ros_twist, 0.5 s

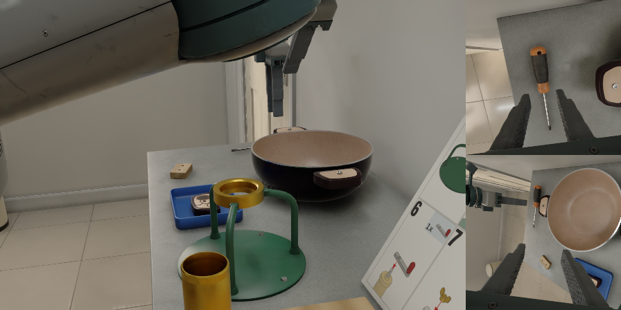R 620 30 290, 0 70 -71, 0 -71 -70, 60. L 696 372 104, 2 -1 -100, -2 -100 1, 42. Base. Camera 378 -755 383, 17 93 -32, 98 -19 -4

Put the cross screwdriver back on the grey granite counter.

right_twist: {linear: {x: 0.000, y: 0.000, z: 0.000}, angular: {x: 0.00, y: 0.00, z: 0.00}}
right_gripper: {position: 0.060}
left_twist: {linear: {x: 0.000, y: 0.001, z: 0.025}, angular: {x: 0.00, y: 0.00, z: 0.00}}
left_gripper: {position: 0.042}
cmd_vel: {linear: {x: 0.000, y: 0.000}, angular: {z: 0.000}}
